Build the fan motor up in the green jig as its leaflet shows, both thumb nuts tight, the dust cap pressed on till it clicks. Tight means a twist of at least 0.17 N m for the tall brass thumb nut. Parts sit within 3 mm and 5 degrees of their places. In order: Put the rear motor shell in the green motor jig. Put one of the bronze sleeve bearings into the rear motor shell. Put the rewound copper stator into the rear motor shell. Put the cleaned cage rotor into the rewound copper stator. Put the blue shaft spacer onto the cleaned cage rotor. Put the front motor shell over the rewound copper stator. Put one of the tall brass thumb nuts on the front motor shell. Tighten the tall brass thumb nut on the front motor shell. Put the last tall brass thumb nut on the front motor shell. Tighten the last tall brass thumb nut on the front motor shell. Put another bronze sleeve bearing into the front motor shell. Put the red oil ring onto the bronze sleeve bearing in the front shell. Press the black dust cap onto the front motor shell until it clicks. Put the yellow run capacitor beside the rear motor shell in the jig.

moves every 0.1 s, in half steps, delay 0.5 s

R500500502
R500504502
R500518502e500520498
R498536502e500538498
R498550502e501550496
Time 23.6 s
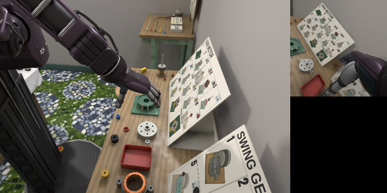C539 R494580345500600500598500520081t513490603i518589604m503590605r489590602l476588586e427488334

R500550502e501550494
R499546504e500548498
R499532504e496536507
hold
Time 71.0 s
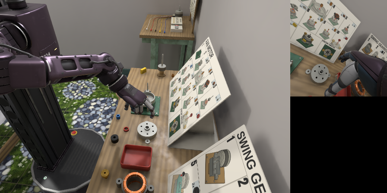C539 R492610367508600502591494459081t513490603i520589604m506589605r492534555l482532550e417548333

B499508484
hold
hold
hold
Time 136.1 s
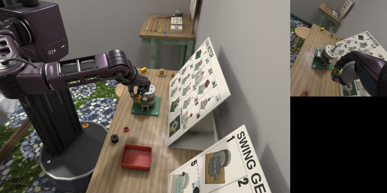C539 R493605386500600501559500580018t513523604i520553605m506555605r491535549l482534545e416565353

Rl501500501
R499498504i501500500r500500501
hold
Rl500500501
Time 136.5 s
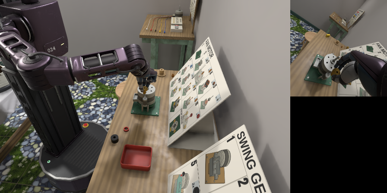C539 R498607399500600500543500590019t512523605i520553606m505555605r491535552l482534547e426566362

hold
hold
R502506502500500502500t501501500r500499501
R502512502
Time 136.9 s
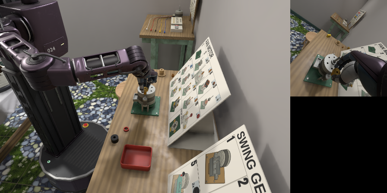C539 R498608400500600500542500591019t512523605i520553606m505555605r492534553l482533548e427567362

R501514504
R500512502t500501499
R500508502
R500504502
R499502504
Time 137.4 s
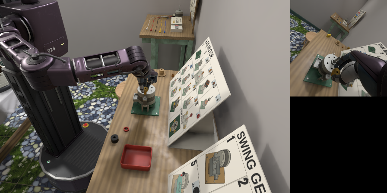C539 R498608400499600500542500591019t513523605i520553606m505556605r492534554l482533549e427567363

Rt499504499i499498499
R497502503500500502500t499506499m500498499r500501498l500500499
R498502502r500500498l500500498
R500502502m500497499r500500498
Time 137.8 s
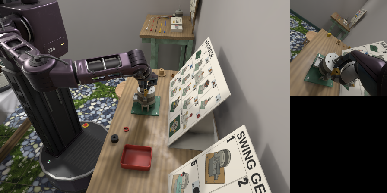C539 R498611400499600500542500591020t513522605i520553606m505555605r492534555l482533549e427568363

R500502502t501505499i500498499r500500498l500501498
R500502502i500497499m500496499
R500502502r500501498
Rt500505499m500497499l501500499
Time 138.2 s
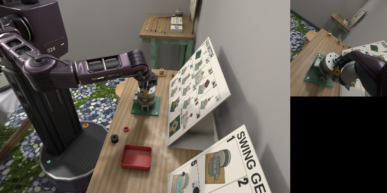C539 R498612400499600500542500591018t513523604i520553605m505555605r492534554l482533549e428569363

hold
R499498504
Ri500499500
Rt500504499
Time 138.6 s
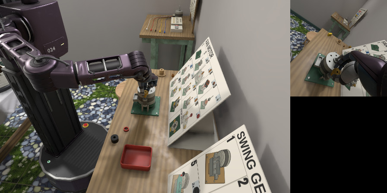C539 R498613400498600500542501591018t513524604i520552605m505555605r492534552l482534546e428569364

hold
hold
R500506502m500498500r500500501l500500501
R500512502t499503500
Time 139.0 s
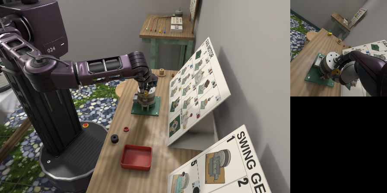C539 R499613400498600500542501591018t513523604i520552605m505555605r492535550l482534546e428569364

hold
Ri499500500m500499499r500500501
R499502504t499503499l500499501
Rt500502499r500500501
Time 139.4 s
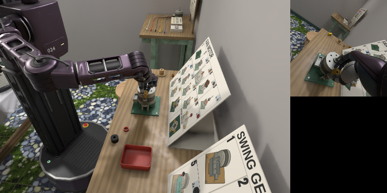C539 R499613400498600500542501591018t513523604i520553605m505555605r492535550l482534546e428569364

Rr500500501l500499501
R500500502r500500501
Rt500507499i500498500m500498500
R500500502498500498500t500511497i500496499m500496499r500500498l501501499
R500500500499500496500l501501498
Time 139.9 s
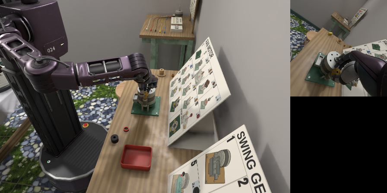C539 R498614400498600500542501591019t513522605i520553605m505555605r492534552l482534547e428570364

R500500498499522496500t500508498i500497499m500497499
R502500498498562498500t500505499i500498499r500500498l500500498e465478462
R502500500498592500500t499504500i500499500m500498500r500501499
R500500500500600500500t499503500l500501500
R500500502502598498500t499504499m500497499l500500501
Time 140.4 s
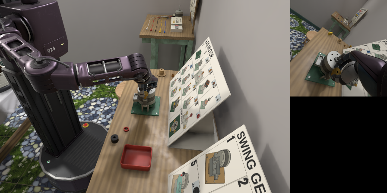C539 R498614400499600500541501591017t513524604i520552605m505555605r492534552l482533547e428570364

R500500502500602498500t500502499m500497499r500500501
R500500500500608498500l500499501
R500500500500612498500t500501500i499499500m500497499r500499502l500500501
R500500502500614498500t500501500l500500502e543492544
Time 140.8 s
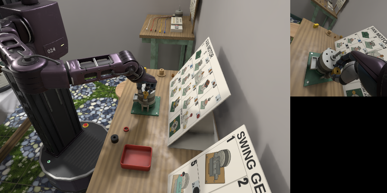C539 R499614400500600499577501564018t513524605i521553605m505556606r492535550l482534545e423566358

R500500502500614500500m500498499r500499502e559458568
R500500502500614500500t500501500e563428588
R498498502500616500500r500500501e565414613
R498498502498610500500r500500501l501500501e554420625
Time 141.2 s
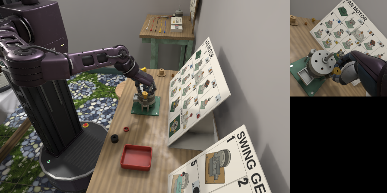C539 R499615400500600500600500498019t512524604i521553606m506556606r492535551l482533546e422560358

R498496502498576500500e535448594
hold
R498496502500506500500t501501500
hold
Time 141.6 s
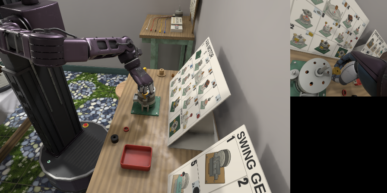C539 R499615400500600500576500435020t512523605i520554606m506556605r492534553l482534548e433553370

Rr500500501
R499500504500498500500i500499499m499500500
R499500504500492500500t500501500i500499500m500501500r500500499e498490502
R500500502500470500500t500498500i500502500m500502500r500500499e488480487
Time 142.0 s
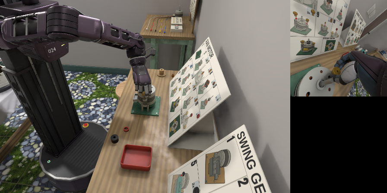C539 R499615400500600500532500405020t512523605i520555606m506556605r492534554l483533549e440542387

R500498502500430500500t500495500i500504500m501504500
R498500502500400500500t500494500i500508500m500506500e459500417
R496498501500388500500t500497499i500505499m500503500r500500501l500500501e446530392
R498498502500386500500
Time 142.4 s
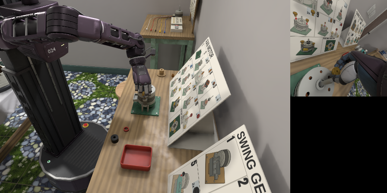C539 R499615400500600500533500405021t513522605i520555606m505555605r492534554l483534549e440542387

R500498500500386500500t500501500i500499500r500500501
R500500502500392500500i500499500r500500501l500499501
R498500502502404500500
R500498502502418500500
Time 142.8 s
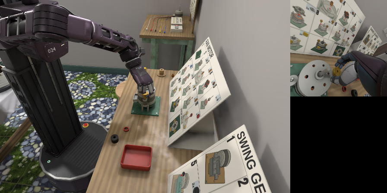C539 R499615400500600499575500433031t513517605i520561606m506561605r492534554l483533549e436540379

R502496502502424498500
R502498502500426498500e491562477
R502500502500424498500e498590483
R500500500500416500500
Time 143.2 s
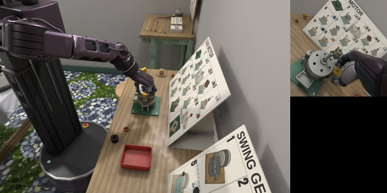C539 R499615400499600499600501503030t513518605i520561605m506561605r492534555l482533550e426544364

R498500500500404500500
R499500504500410500500
R499500506500446498500
hold
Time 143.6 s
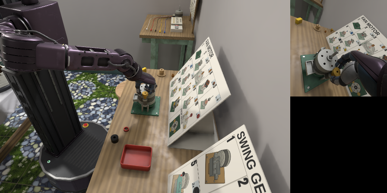C539 R499615400500600499585501553030t513518605i520560605m506561605r492534555l482533550e423551359

R498498502500496500500
hold
hold
hold
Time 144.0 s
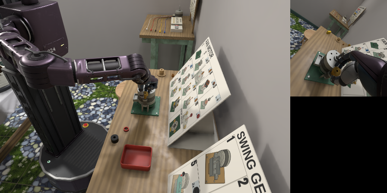C539 R499615400500600500540500592030t513518605i520560605m506561605r492534555l482533550e427565362

hold
R500498502498502500500t500506500i500495500m500495500
R500500502498506500500
R500500502498508500500i500495500m500495500
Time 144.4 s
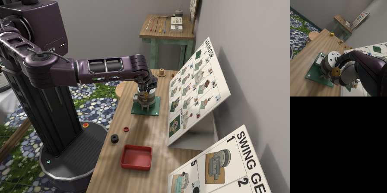C539 R499614400500600501536499593030t513518605i520560605m506561605r492534555l482533550e428566364

R498500502500516500500t501509498i499496499m500497499l500500499
R500498502500548500500t502519494i498492498m499493497r500500498l500500498
R500498502498582500500t502518494i499493498l501500498
R499498504500594498500t502516495i499492498m500494498r500500497l501500498e470438471
R499498506502590498500t502514496l501500498
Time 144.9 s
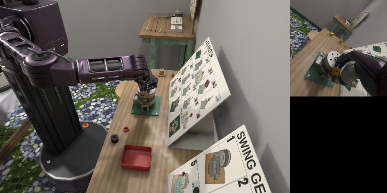C539 R499615400500600500538500593023t513522605i520557605m506557605r492534555l482533550e428566364

R499498506502584500500t502512497i499493498m500496499r499500498l500500498
R499498506502584500500t503510497i499495498m500497499r499500498l500500498e505476507
R499498504500586500500t504508498i499497499m500498500r500500498l500500498
R499498504500596498500t504505499i499498500m500499500r500500498
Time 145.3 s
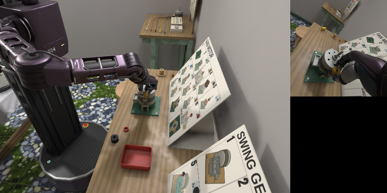C539 R499615399500600499564501577017t512525604i520555605m505554604r492534554l482533549e424563359

R501498504500604498500t504503499m500499500r500501499l500501499
R501498504500612500500e549486558
R501500504500616502500i500498500l500501500e560452589
R499500504498616502500i500497499r500501501l500500501e561436612
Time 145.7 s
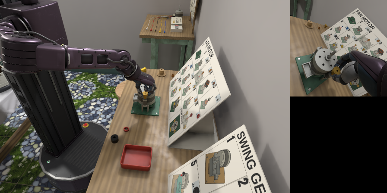C539 R499615400499600500596501527017t510525604i520554605m505554604r492534551l483533546e422551358

R500498502498616502500t503508498i499496498m500498499e556444625
R500496502498592500500r500501499l500501499e542470599
R499496504498552500500t503511498i499495499m500496499
Rt504516496i499492498m500494498r500500498
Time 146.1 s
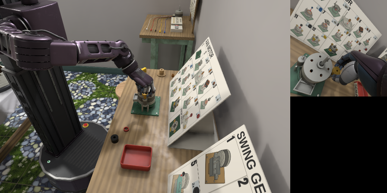C539 R499615400500600501591500458019t512524604i520555606m505555605r492534550l482533545e429551365

Rt504519494i499490497m500492497r500501498l500500499
R500498502t504516495i499492498m500494498l500500499
Rt502509498i499495499m500497499r500500499
Rt501503500i500499500m500499500r500499500
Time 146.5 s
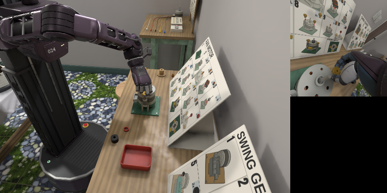C539 R499615400501600500539500408018t512524604i520555605m505555605r492535550l482534545e439541386

Rt500499500i500501500m500501500r500499501l500500501
R500498502t500497500i500503500m500503500
Rt500496500i500505500m500505500
Rt501495500i500505500m500505500r500500503l500500501
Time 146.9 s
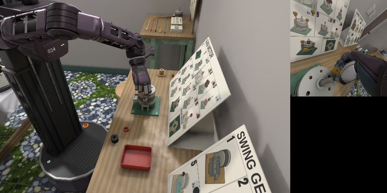C539 R499615400501600500532500405017t512525604i520555605m505554605r492536548l482535543e440541388

Ri500502500l501499504
Rr500499502
R500500502500492500500r500500502l500500502
R500500502500456500500l500500501
R498498502500414500500r500500502l500500501
R496498501500390500500e453508406
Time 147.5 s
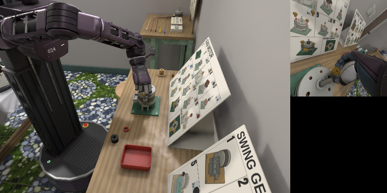C539 R499615400500600500532500405025t512521605i520559605m505558605r492535549l481535544e440541388

R496498501500384500500r500500502l500500501
R498500500500382500500
R500498502500386500500
R500498502500398500500r500499501l501499501
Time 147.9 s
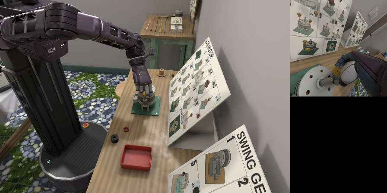C539 R499615400500600500536500407030t513518605i520560605m506561605r492535552l482534548e439540386

R500498502500414500500
R500500502502424500500
R502498502502428498500e488550473
R502498502500426498500e490584471
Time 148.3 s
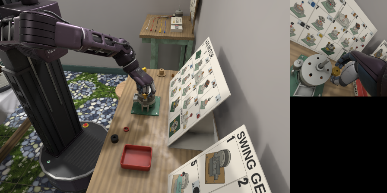C539 R499615400500600500594500465030t513518605i520560605m505561605r492535554l482534549e429542369

R500500500500424500500e494606480
R500500500500412500500
R500500502500398500500
R499498506500418498500
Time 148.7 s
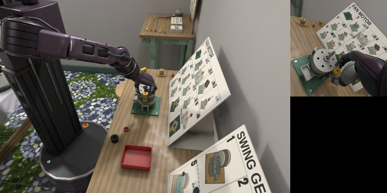C539 R499615400499600499596501528030t513518605i520560605m505561605r492534555l482533550e424544362

R499500506500458498500
hold
R498498502
hold
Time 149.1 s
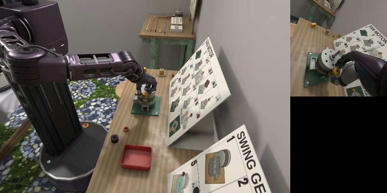C539 R499615399499600500568501573030t513518605i520560605m505561605r492534555l483533550e424562359

Rt500506500i500495500m500495500
hold
R500500502500504500500m500495500
R500500502500508500500t500508498i500496499m500497499
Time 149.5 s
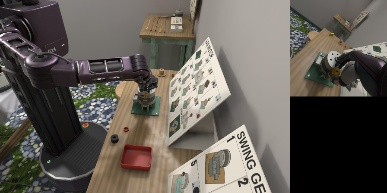C539 R499615400500600500537500593030t513518605i520560605m505561605r492534555l483533550e428567364

R500500502500520500500t501516495i499493498m499494497r500500498l500500498
R500500502498554500500
R500498502498584500500i499493498m500494498r500500497
R497498503500594500500i499492498l501500498
